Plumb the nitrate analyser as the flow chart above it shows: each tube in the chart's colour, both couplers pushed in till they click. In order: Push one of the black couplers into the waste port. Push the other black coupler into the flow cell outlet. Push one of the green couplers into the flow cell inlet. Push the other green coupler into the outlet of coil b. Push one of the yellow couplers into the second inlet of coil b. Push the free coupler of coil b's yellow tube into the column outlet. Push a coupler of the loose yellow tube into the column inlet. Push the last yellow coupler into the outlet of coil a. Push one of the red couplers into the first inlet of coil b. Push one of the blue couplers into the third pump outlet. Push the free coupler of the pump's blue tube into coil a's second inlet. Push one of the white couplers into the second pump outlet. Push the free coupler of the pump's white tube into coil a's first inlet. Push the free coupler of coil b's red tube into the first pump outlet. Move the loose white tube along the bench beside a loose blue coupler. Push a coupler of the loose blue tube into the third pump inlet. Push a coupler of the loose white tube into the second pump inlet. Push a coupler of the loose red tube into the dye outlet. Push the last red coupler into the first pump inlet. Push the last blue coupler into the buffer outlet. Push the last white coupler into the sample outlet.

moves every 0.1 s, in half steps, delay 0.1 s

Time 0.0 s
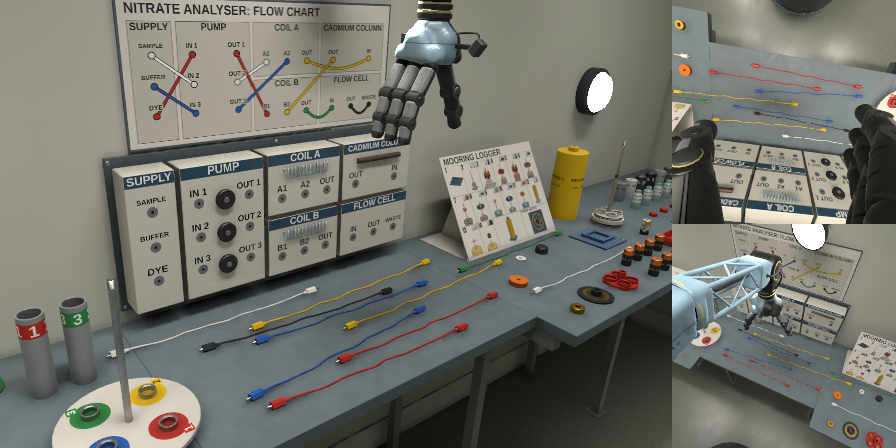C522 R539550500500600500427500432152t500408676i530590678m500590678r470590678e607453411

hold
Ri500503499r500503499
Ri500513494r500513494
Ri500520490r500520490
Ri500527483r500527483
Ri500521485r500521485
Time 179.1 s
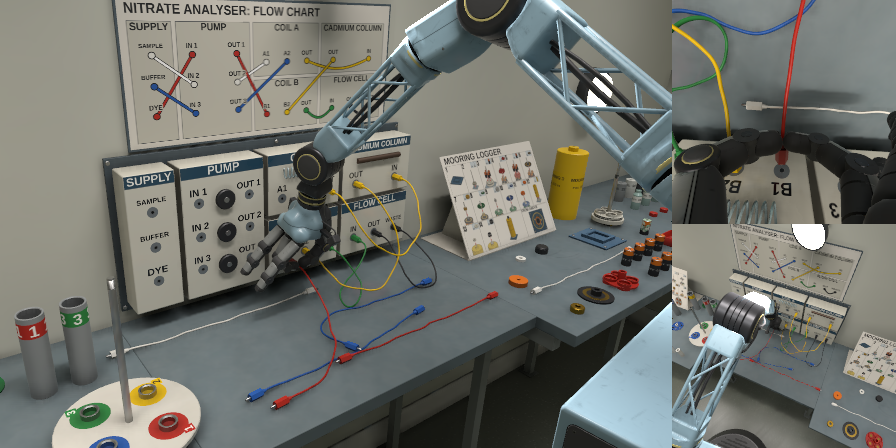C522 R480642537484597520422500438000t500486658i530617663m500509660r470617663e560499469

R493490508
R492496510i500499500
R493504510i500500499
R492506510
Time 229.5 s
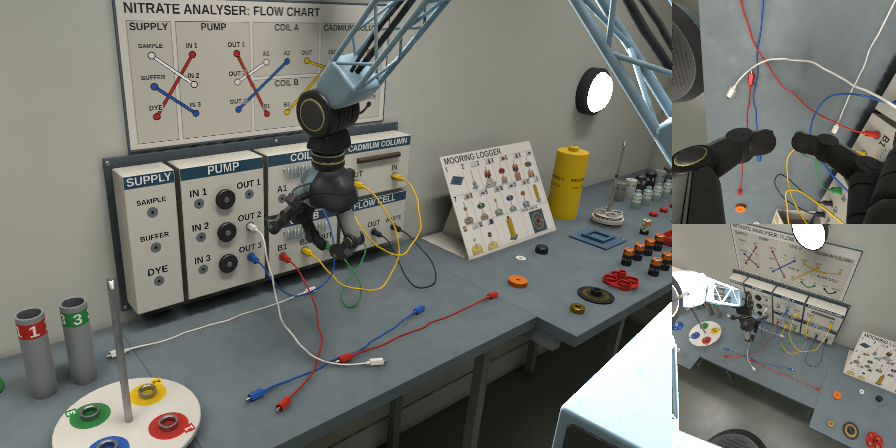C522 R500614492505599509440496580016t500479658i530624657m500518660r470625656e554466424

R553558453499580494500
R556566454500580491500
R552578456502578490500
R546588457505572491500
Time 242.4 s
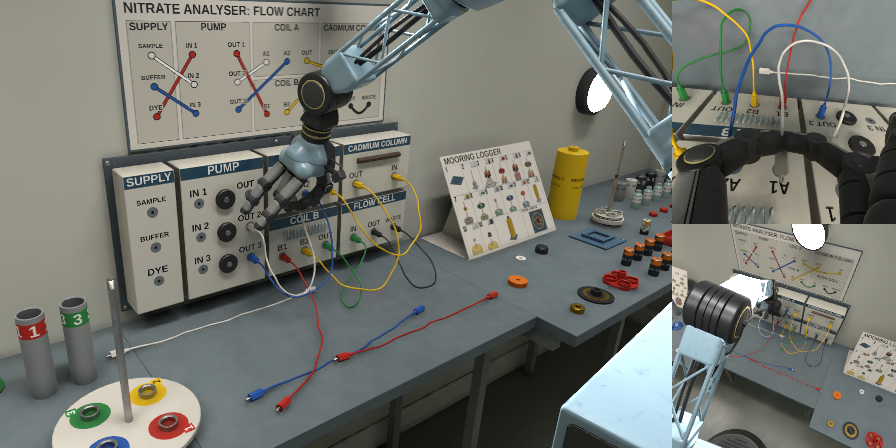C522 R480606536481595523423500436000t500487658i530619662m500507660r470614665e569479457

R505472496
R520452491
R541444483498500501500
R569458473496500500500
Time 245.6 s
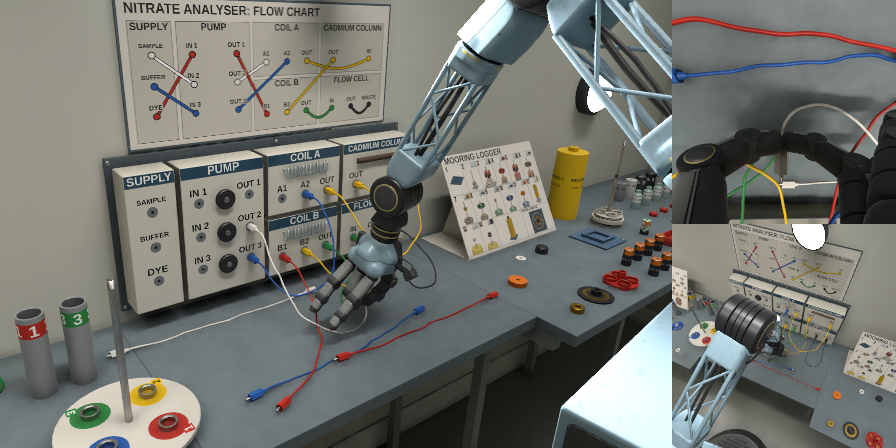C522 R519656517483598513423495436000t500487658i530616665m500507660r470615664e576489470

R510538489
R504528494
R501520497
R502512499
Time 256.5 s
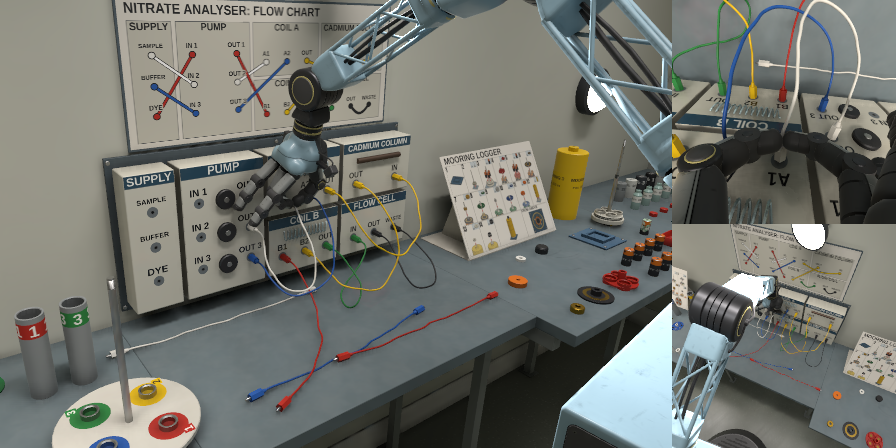C522 R476605540481596522424500435000t500486660i530617663m500508662r470617663e566483459

R483494517
R480494518t500509495i500498502m500488493r500498502
R482492517
R479492521503500503500t500510494i500498501m500487492r500499500
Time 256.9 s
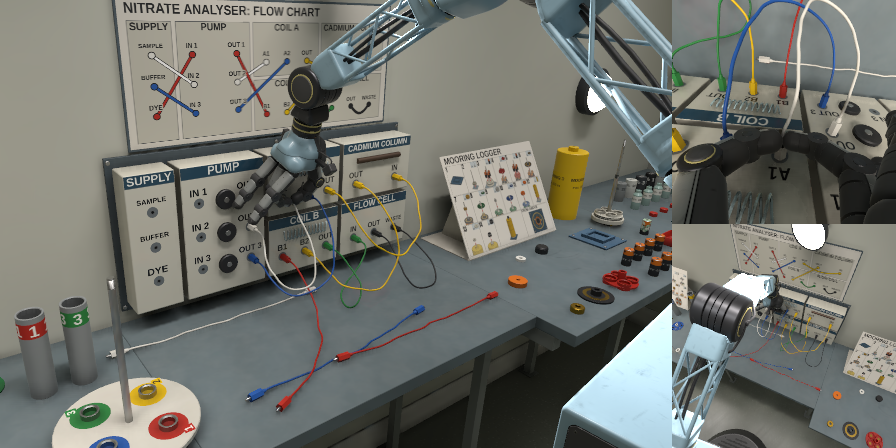C522 R475605541481596522424500434000t500486660i530616664m500509662r470616664e565484460

R477492522i500498501m500486491r500502498
R479492521m500485491r500501499
R488492512t500511493i500499501m500484490r500498501
R496494502
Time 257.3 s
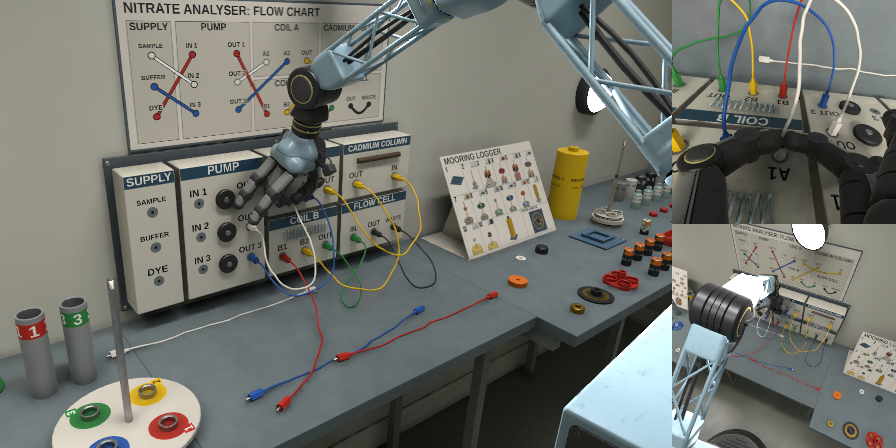C522 R475605541481596523424500435000t500486660i530614665m500509662r470615665e565484459

R498494501t500512492i500498501m500483489r500497502
hold
R496494502t500513492i500498501m500481488r500498501
hold
R500500500500500500500t500514491i500499501m500480487r500498501
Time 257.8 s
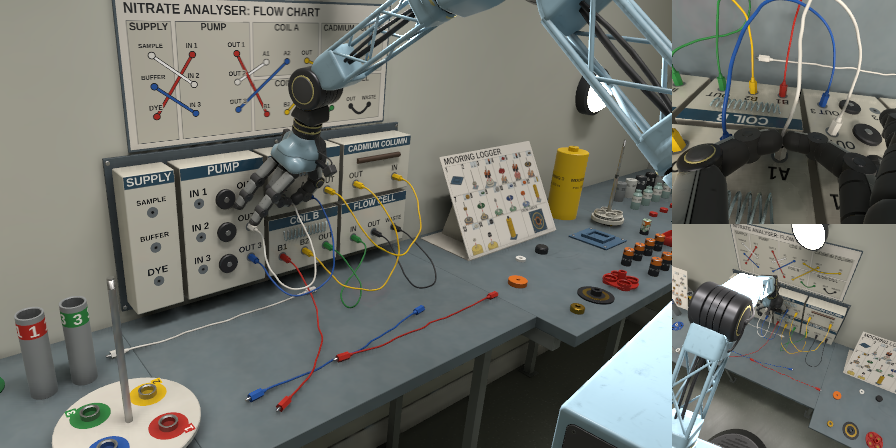C522 R475605541480595523424500435000t500486660i530611667m500509662r470611667e566483459

hold
Rt500515490i500498502m500479485r500499501
hold
Ri500498501m500478485r500498501
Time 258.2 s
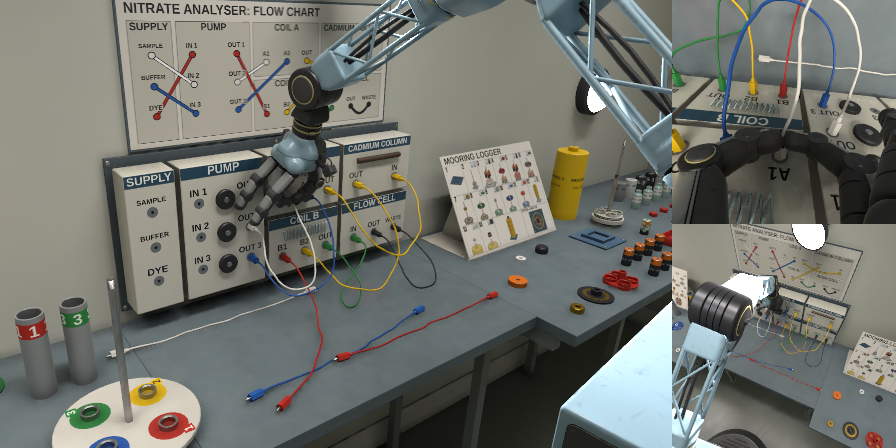C522 R475605541481595523424500435000t500487660i530610668m500509662r470610668e566483459

Rt500511492i500501499m500483488r500501499
Rt500502495i500509493m500496494r500509494
Rt500494498i500514490m500508497r500512492
Rt500492499i500512491m500510499r500511492
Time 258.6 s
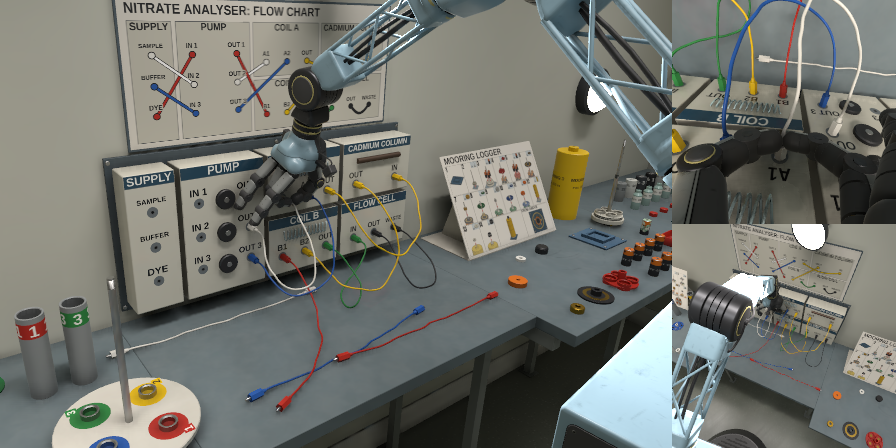C522 R475605541481595523424500435001t500485658i530617663m500510659r470616664e565483459

Rt500492499i500508494m500511500r500506495
Rt500496500m500505501r500506495
Rr500506494
hold
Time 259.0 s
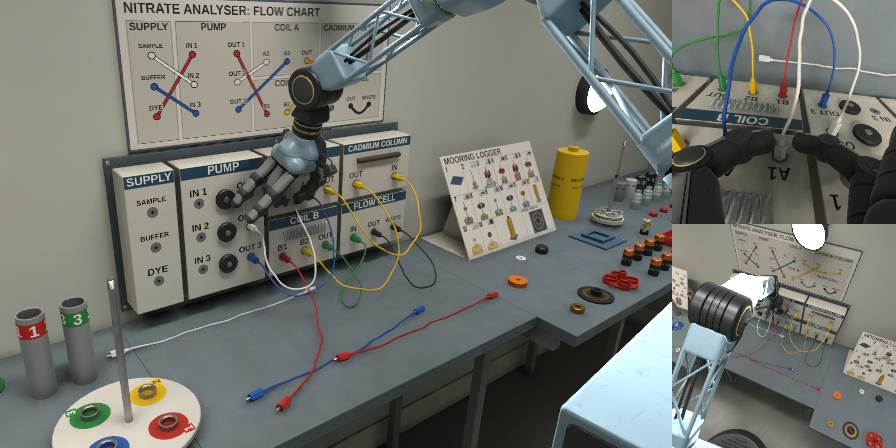C522 R475605541480595523424500435017t500479658i530624658m500519660r470624657e566483459

Rr500501499
hold
R501488497i500502498
R501474493500498500500r500499501
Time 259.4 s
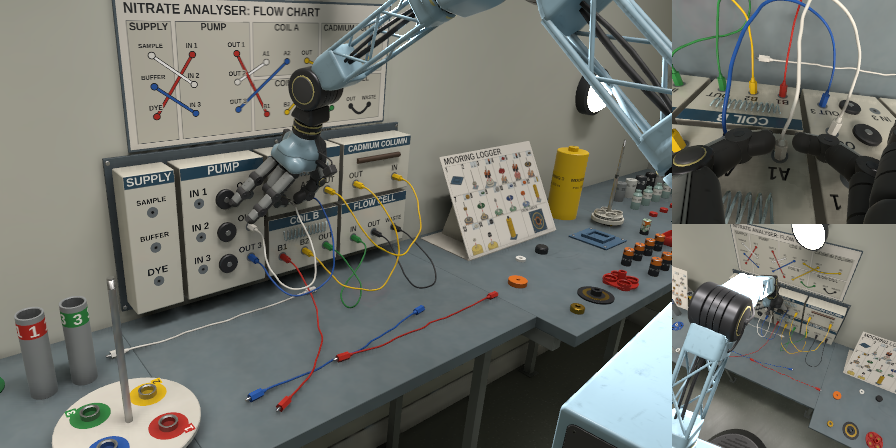C522 R475605541480595523424500435017t500479658i530623658m500519660r470626656e566483459

R494462477500492500500
R483464459500484496500
R483488435498474492500
R489516415498466490500
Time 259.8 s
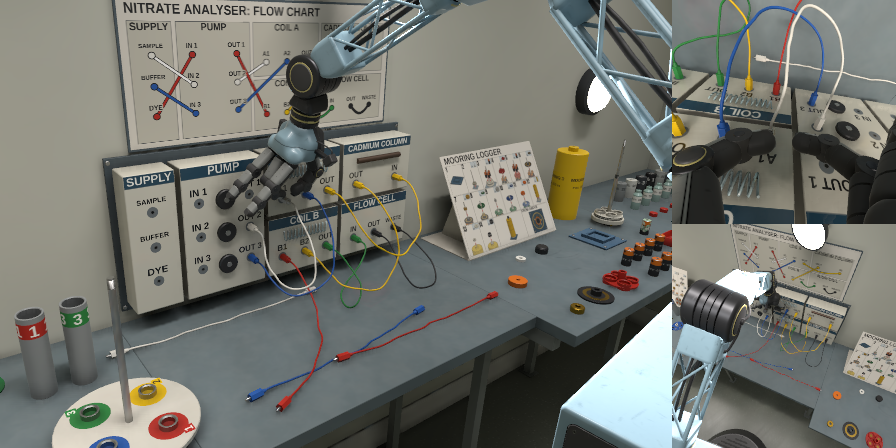C522 R473598533480596521432502427017t500479658i530623659m500519660r470625656e567479455

R502538404497458488500
R506540403497454488500
R509542401495450489500
R510544403495448489500
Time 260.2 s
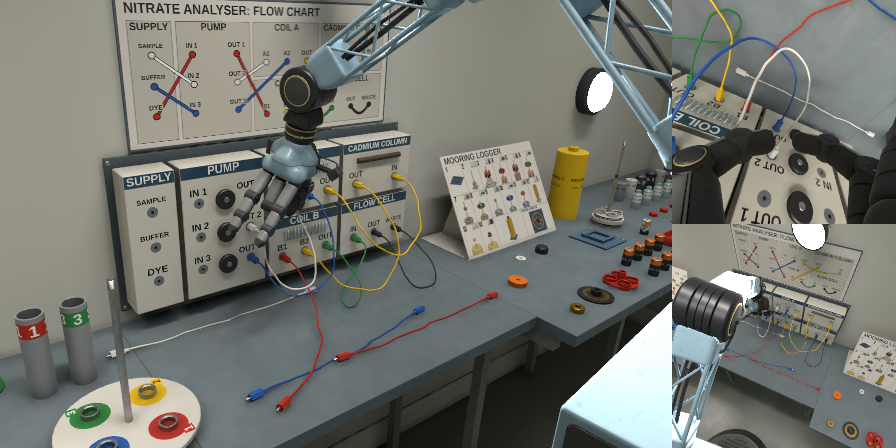C522 R474606513483598513459505409017t500479658i530623659m500519660r470625656e569476453

R512548406493444490500
R512550406494444492500
R513554408492442493500
R513556410493442494500
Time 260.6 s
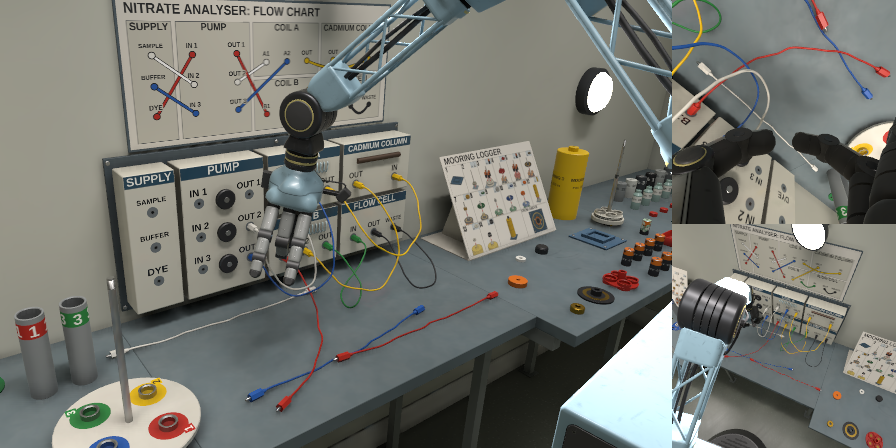C522 R477617493485599504498503400017t500479658i530623659m500519660r470625656e571477456

R512560413491444495500
R511562415492444497500
R512564417493446499500
R515566418493448499500
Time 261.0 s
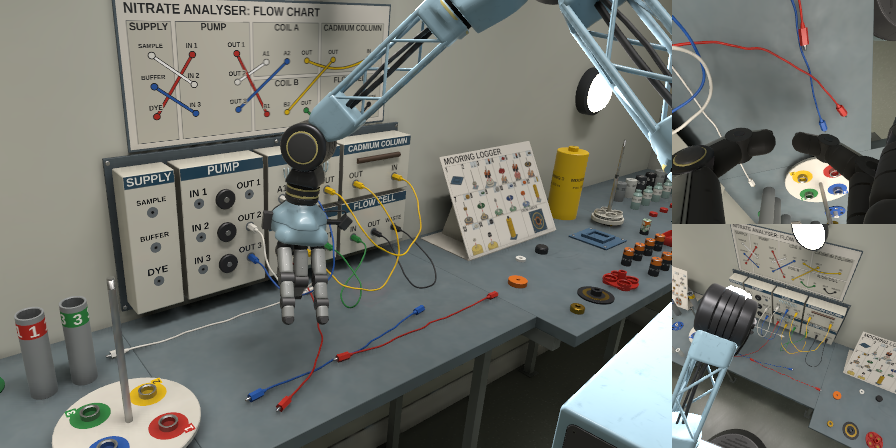C522 R480629476488599494538499407017t500479658i530623659m500519660r470625656e571483462

R515568418492452502500
R513568419492456502500
R510562422494466501500
R508552426495474503500
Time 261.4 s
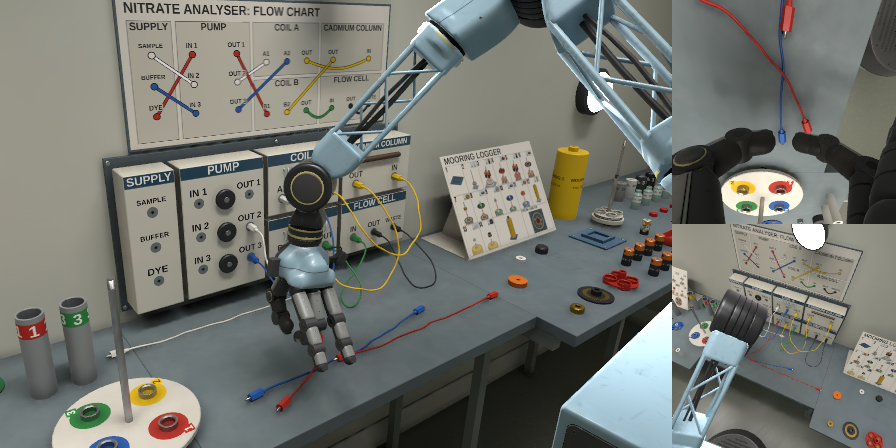C522 R483643459491599486565495424017t500479658i530623659m500519660r470625656e568491467

R504540443496484502500
R504526461
R502512479
R503504492500500500500
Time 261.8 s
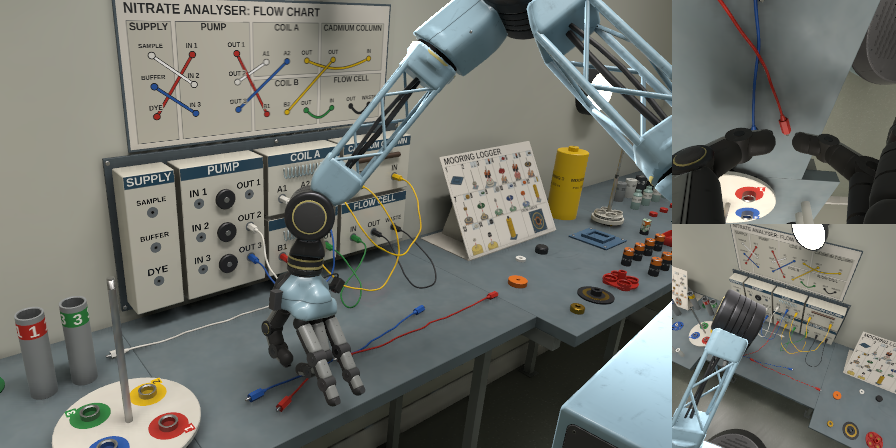C522 R483649450492598484570494429017t500479658i530623659m500519660r470625656e565493467

hold
hold
hold
hold
R498508501
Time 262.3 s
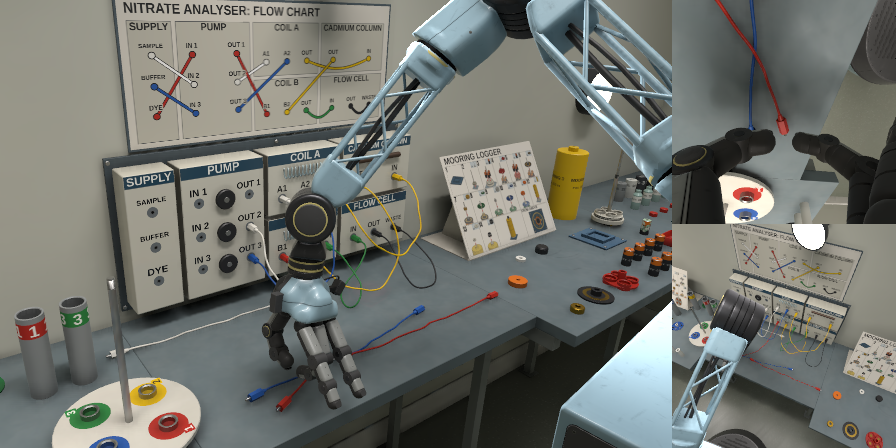C522 R484649450492598484570495429017t500479658i530623659m500519660r470625656e565493467

R496518500500498500500
R494534501500496500500
R494546501500496500500
R494552501
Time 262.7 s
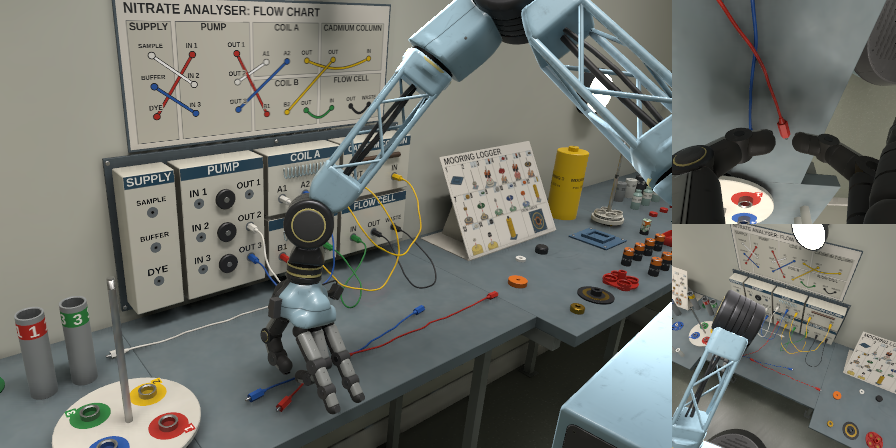C522 R483654450492598484571494430017t500479658i530623659m500519660r470625656e561498469

R496552502500498500500
R498540501
R500526500
R500510500
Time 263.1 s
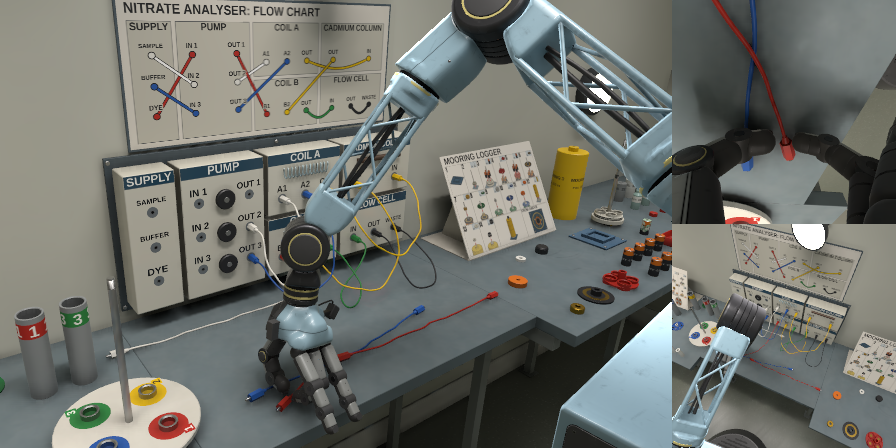C522 R482664450492598483572494431017t500479658i530623659m500519660r470625656e557504471

hold
Rt500500501
hold
Rt500501501i500502498m500498500
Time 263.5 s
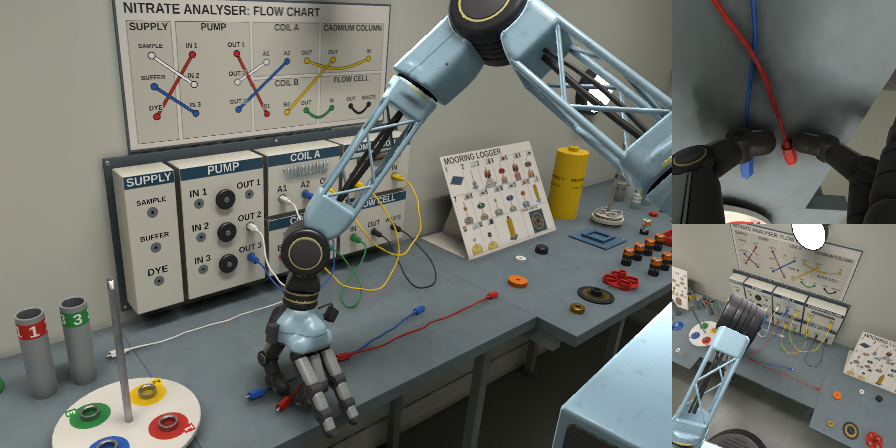C522 R482664450492598484572495431016t500479657i530623659m500519660r470625656e557504470

Rt500504501m500495500
Rm500495500
Rt500504501m500495500
Rt500503501m500495500
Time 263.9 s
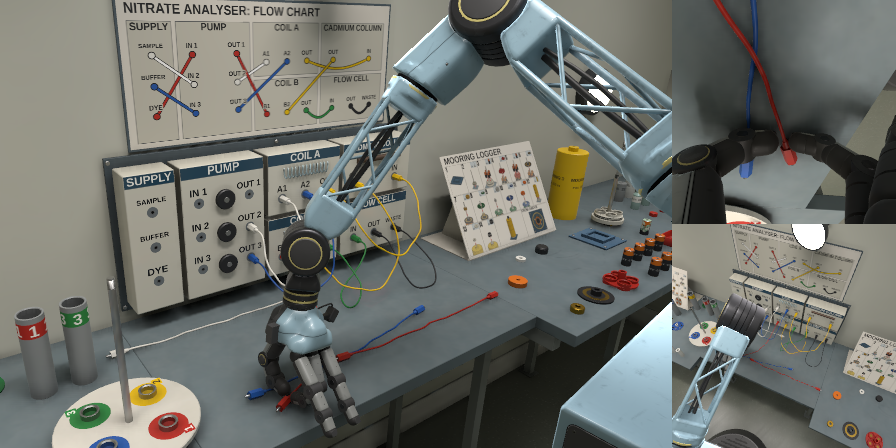C522 R482664450492598484572495431008t500483657i530622660m500514660r470625656e557504470

Rt500503501m500495500
Rt500503501m500495500
Rt500504500m500495500
Rt500504500m500500499
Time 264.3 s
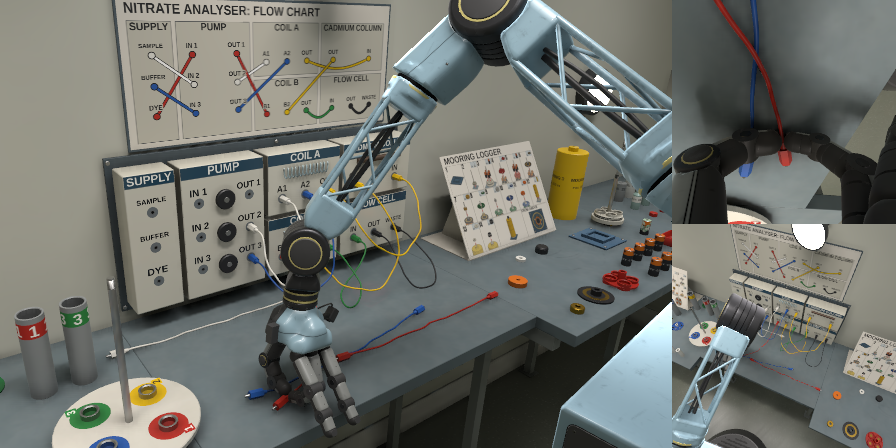C522 R482664450492598484572495431000t500486658i530622660m500509661r470625656e557504470

Rt500500499m500498499
Rt500502498i500501499m500494496r500497503
Rm500493497r500495504
Ri500500499r500495504
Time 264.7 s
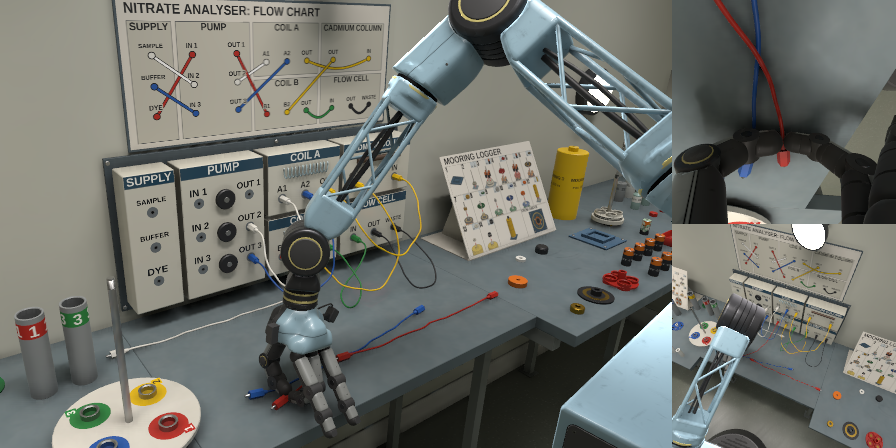C522 R482664450492598484572495431000t500486657i530621660m500509660r470623659e557504470

R502494499i500500499r500496503
R502484499i500501499r500498502
R500468500
R500458500r500498502
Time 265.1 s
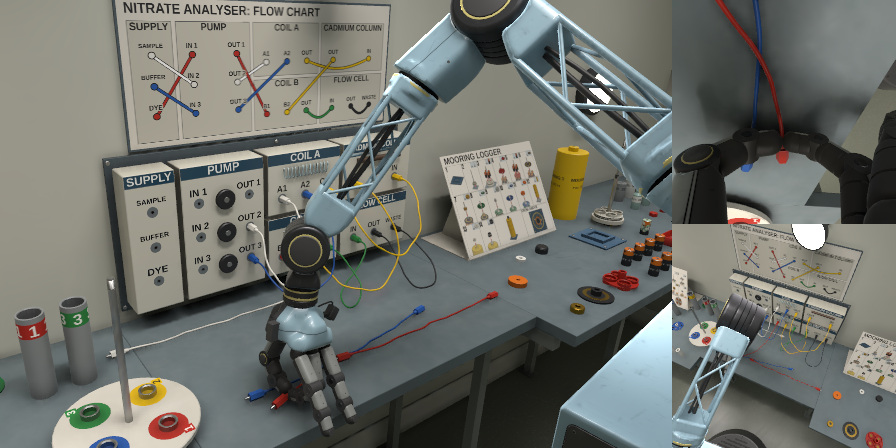C522 R482661450492598484572494431000t500486657i530617664m500508660r470619662e558502470

R500460500i500503497r500497502
R500472500i500502498r500498501
R500486500r500499501
Rr500499501
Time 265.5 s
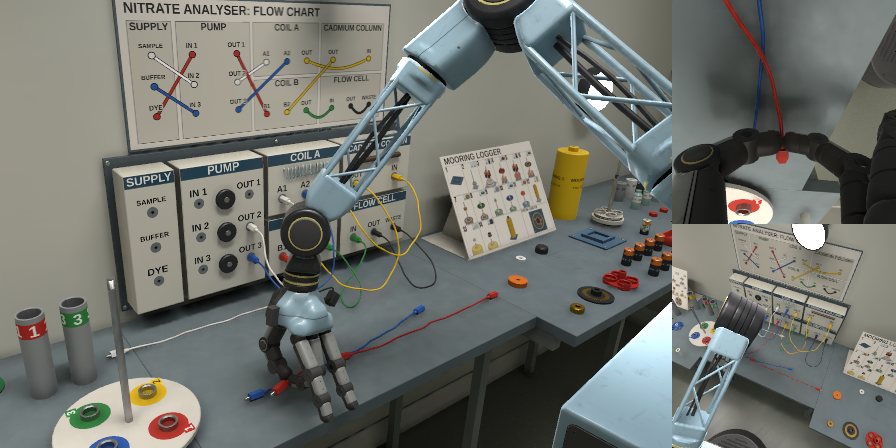C522 R482655450492598484572494431000t500486657i530615665m500508660r470617664e561498469

hold
Rr500499500
Rr500499500
R500494504
R500482513
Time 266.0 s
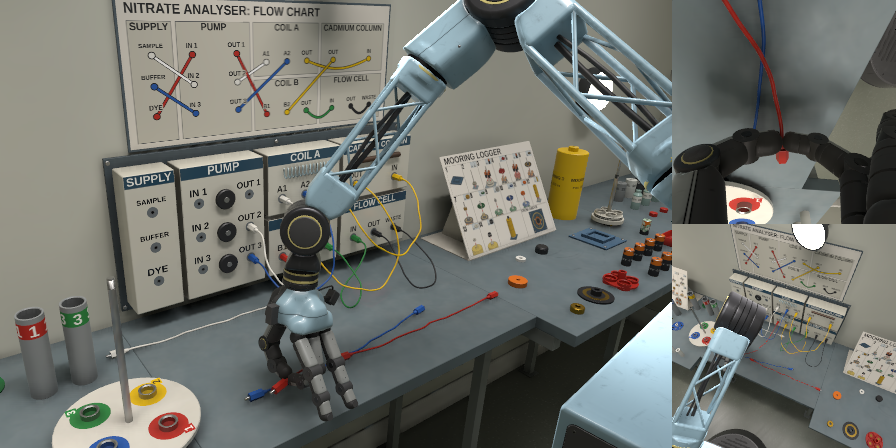C522 R482655450492598484572494431000t500486657i530615665m500508660r470615665e562498469

R496464530502508499500
R494446549504522498500
R491434566505538497500
R490426578507554497500
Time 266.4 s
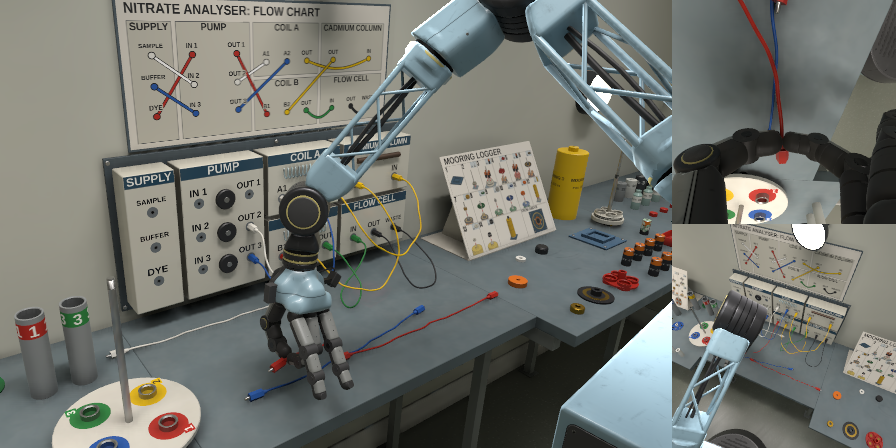C522 R480645459491599487561495421000t500486657i530615665m500508660r470615664e566492467

R489424582508566498500r500501500
R487424581509574500500
R487426581510578502500i500505496r500501499
R486428579511580504500
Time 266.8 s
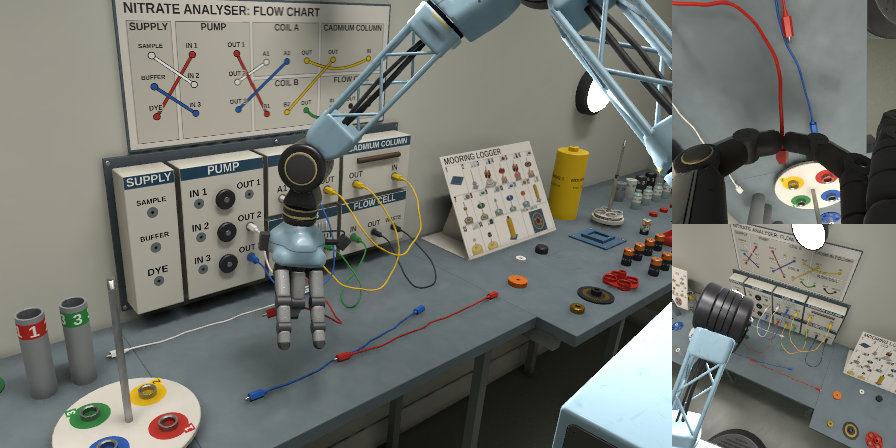C522 R478629476487599498515500401000t500486657i530615665m500508660r470616664e567480457

R487428581510580507500r500501499
R487430581509578509500i500504496r500502499
R484432585508576512500
R480434586507574515500
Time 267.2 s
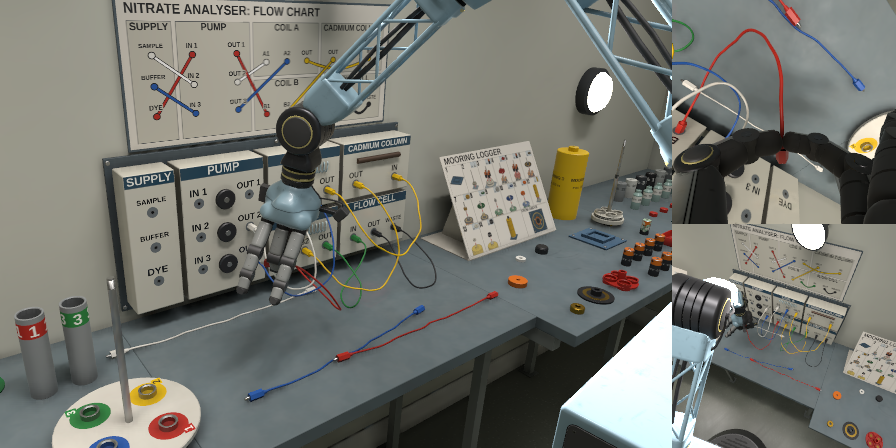C522 R474615494484598512459504409000t500486657i530616664m500508660r470618663e565473446

R479436589505568515500
R477440592505560515500
R471450590505544511500
R466464584503524507500
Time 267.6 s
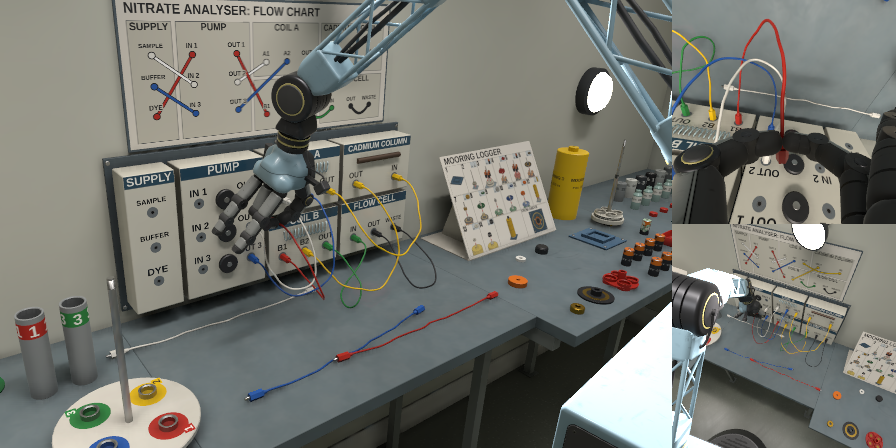C522 R469602512482596522425501434000t500486657i530615665m500508660r470618663e562472443

R468478570502510504500
R477490550
R484498527
hold
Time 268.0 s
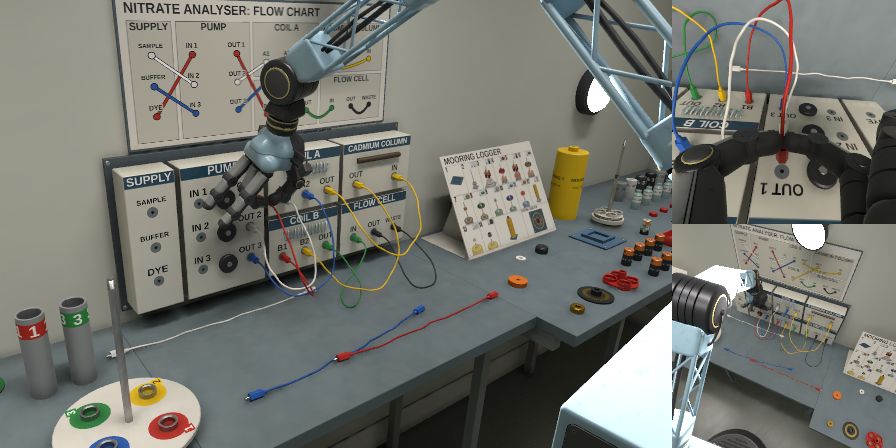C522 R464600523481596523422500438000t500486657i530615665m500508660r470618663e559478448

hold
Ri500505496r500499501
hold
Rr500499500
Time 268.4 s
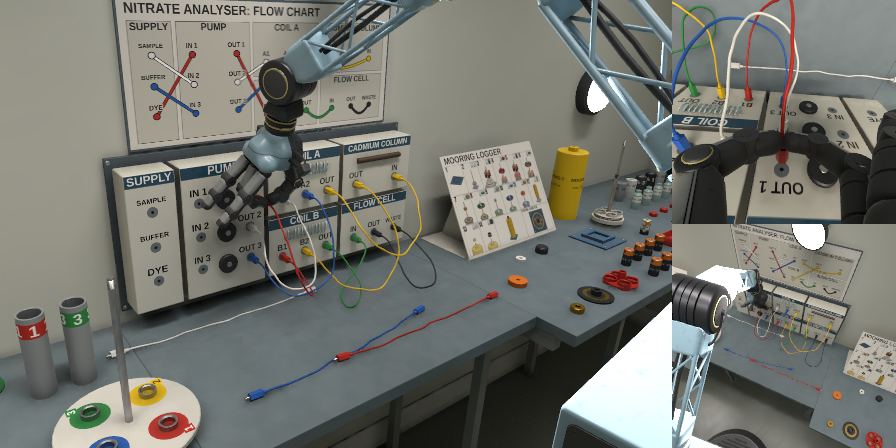C522 R463600523481595523422500437000t500486657i530616664m500508660r470617663e559478448

R500498500i500503497r500501499
R497496503503500501500i500502498r500500499
R492494510505500502500r500498501
R491496513
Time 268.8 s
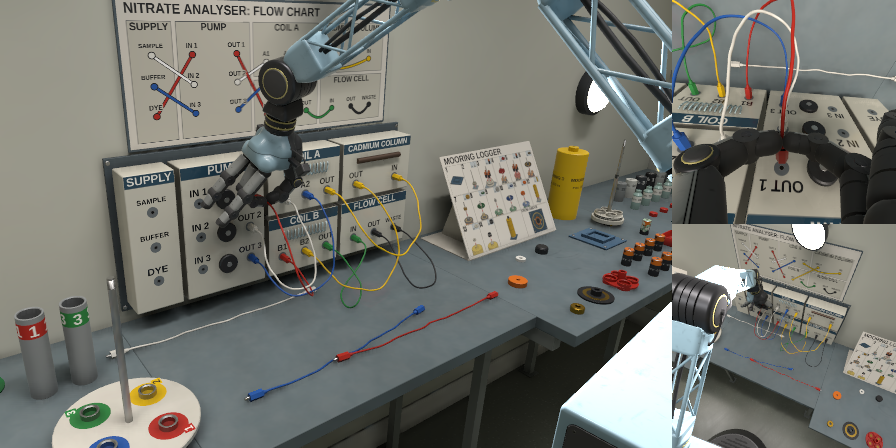C522 R463599524480595525422500437000t500486657i530615665m500508660r470616664e558478448

R491502513
R492506512
R493506510
R494506507
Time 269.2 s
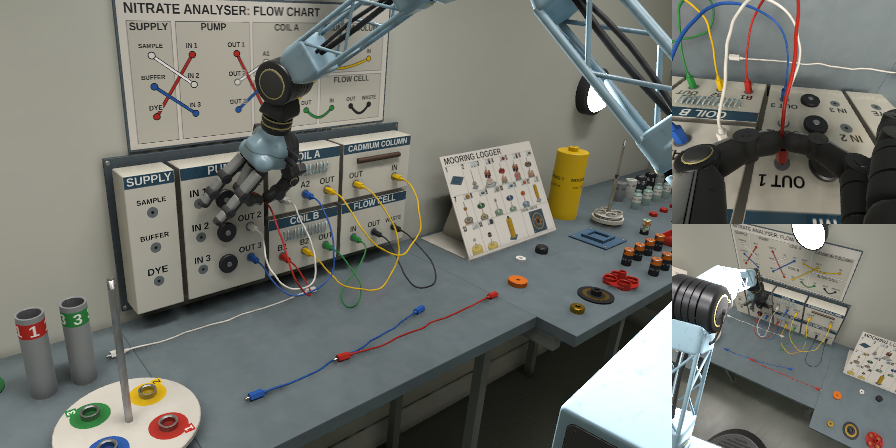C522 R461600527480595525422501437000t500486657i530615665m500508660r470615664e557480449

R494504507
R494502507
R496498506
R495494504500496500500
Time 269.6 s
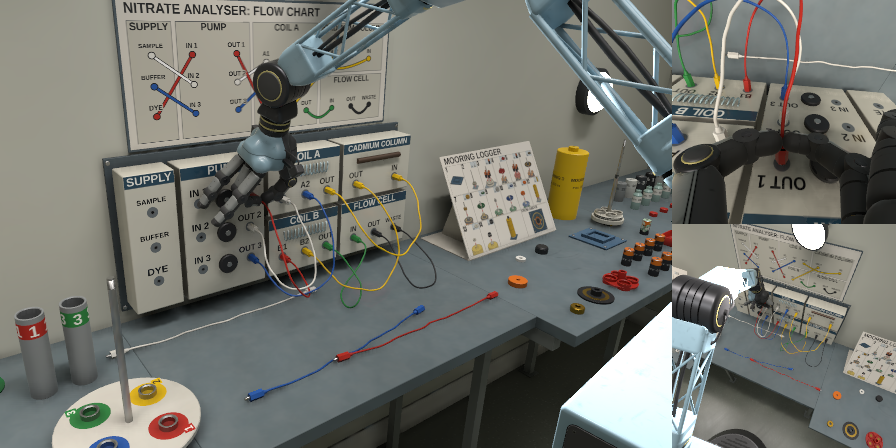C522 R460600528480595525422501437000t500486657i530615665m500508660r470615664e556481450

R493490503497492499500i500505496r500501500
R492490506
R489494510t500503499m500494497
R485496511t500504498m500493496
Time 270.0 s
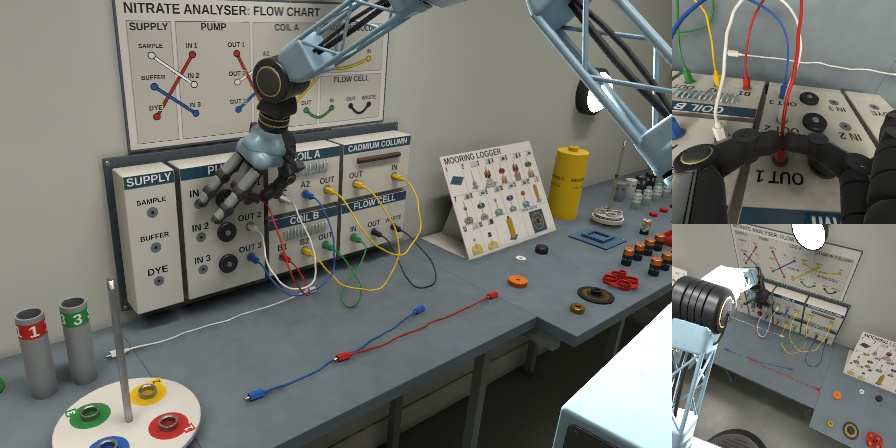C522 R459599528480595523424500435000t500485658i530617664m500508660r470616664e557482451

R486498513t500505498m500492496
R485498516i500502498
R482496519t500506497m500491495
R481498520
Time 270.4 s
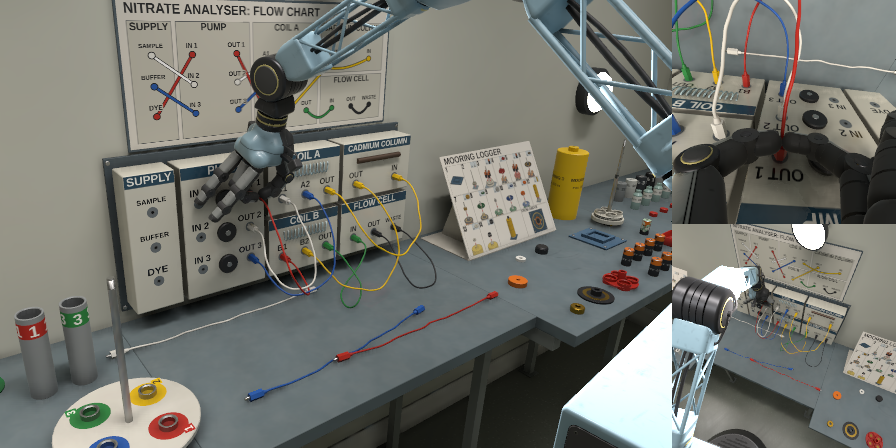C522 R458599529481595523424500435000t500485658i530616665m500508660r470616664e556483452

R481492520i500503498m500490494r500499500
R480490523t500507497m500489494r500499501
Rt500508496m500488493r500498501
R487492515i500500499m500487493r500497502
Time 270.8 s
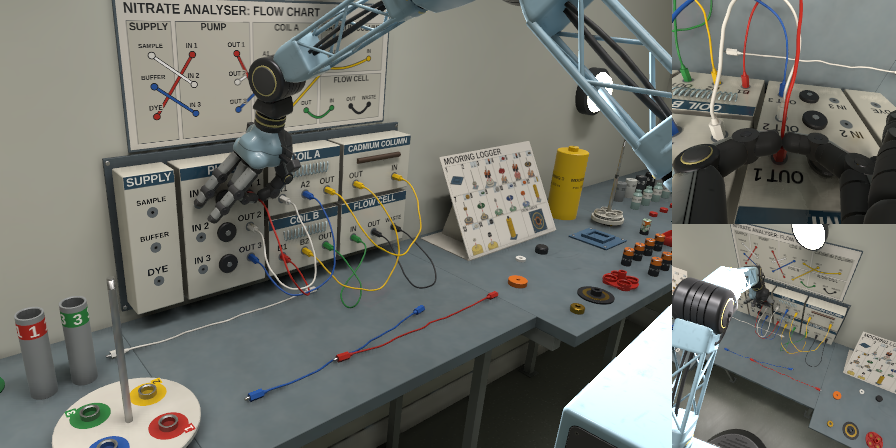C522 R458600529481595523424500435000t500485658i530618663m500508660r470615665e555484452

R497494503i500499500m500487492r500499501
R500494500t500509495i500497502m500486492r500498501
Rt500510495i500494504m500485491r500498501
R499496503500498500500t500510494m500484490r500499500
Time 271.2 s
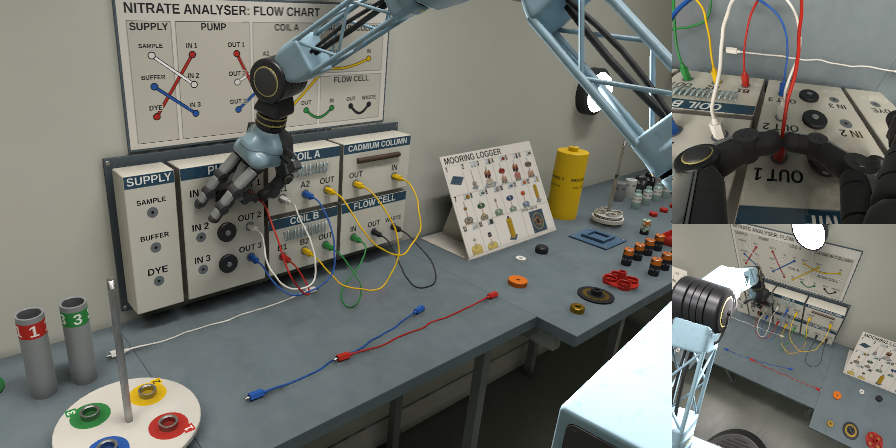C522 R458599529480595524424500435000t500486658i530615665m500508660r470612667e556482452

Rt500511494m500483490r500499501
R500500500500500500500t500511493i500498502m500482489r500498501
hold
Rt500512493i500498502m500481488r500498501
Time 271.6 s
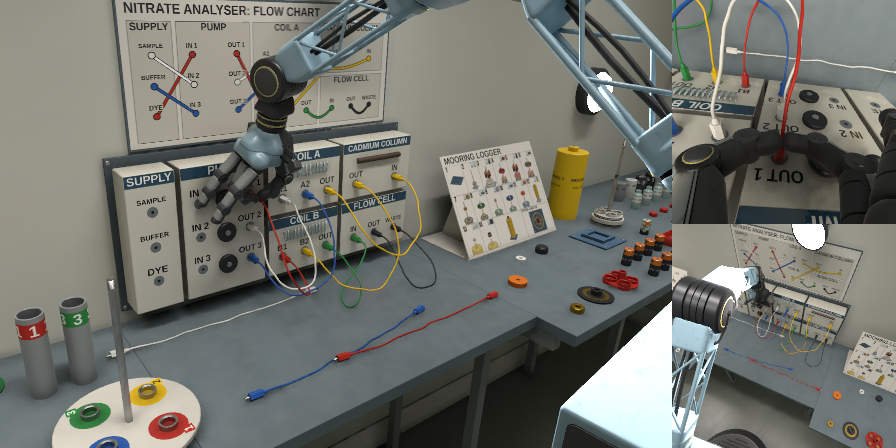C522 R458600529480595524424500435000t500486658i530611668m500508660r470610668e556482451

hold
Rt500513492i500499500m500480487r500498501
Rt500511493i500501499m500482488r500500501
Rt500504496i500508494m500493494r500507496
Rt500496499i500513490m500506499r500513490
